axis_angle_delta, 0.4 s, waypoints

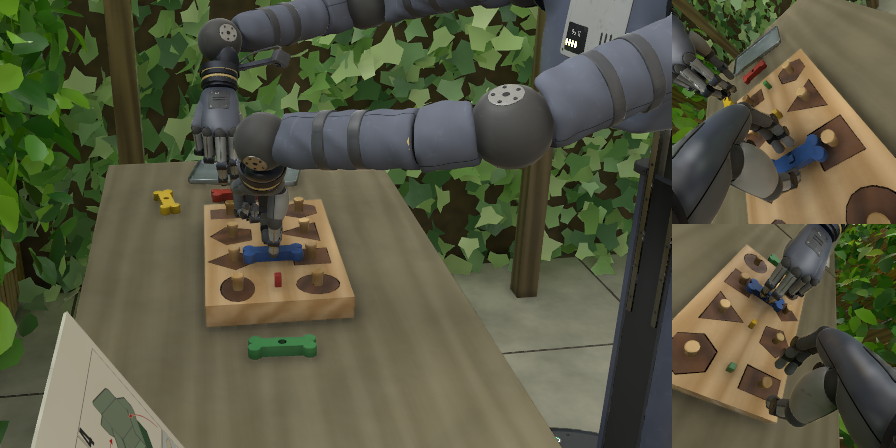R 559 -322 102, 0 1 -100, 36 93 1, 33, tips 15 22 124, 23 71 125, 6 71 125, -10 41 66, -22 39 59. L 557 -125 64, -2 -4 -100, 26 96 -4, 27, tips 14 -25 124, 23 -68 126, 6 -67 125, -10 -41 61, -22 -40 56. Base. Camera 933 959 594, -37 -84 -40, -92 40 1

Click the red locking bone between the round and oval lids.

right position: -2.5 -7.2 -0.6; rotation: 0.20 -0.01 0.98 4.4; gripper: 3.4; thumb: 0.0 -0.1 0.0; index: 0.0 0.0 0.0; middle: 0.0 0.0 0.0; ring: 0.0 0.0 0.0; little: 0.1 0.0 0.0
left position: -2.2 4.6 5.0; rotation: 0.10 -0.05 0.99 5.1; gripper: 2.9; thumb: 0.0 0.0 0.0; index: 0.0 -0.1 0.0; middle: 0.0 -0.2 0.0; ring: 0.0 0.0 0.3; little: 0.0 0.0 0.2
base: -0.1 0.0 0.0
